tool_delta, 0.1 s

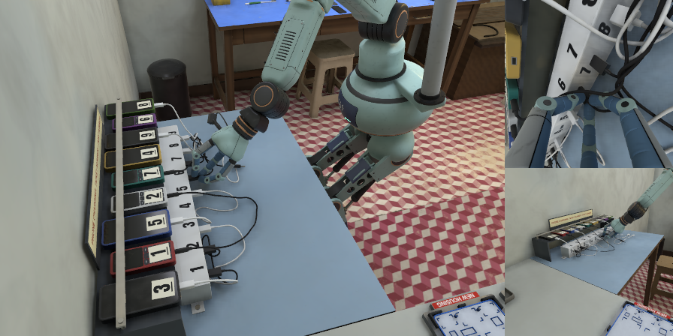R -130 637 693, -68 68 -27, 69 72 8, 6, tips 0 -15 146, 7 5 144, -7 5 144. Base. Camera 672, 0 66 75, 100 0 0

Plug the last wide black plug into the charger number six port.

R500497502501500500502t500500500i486491492m513491492 B500500500
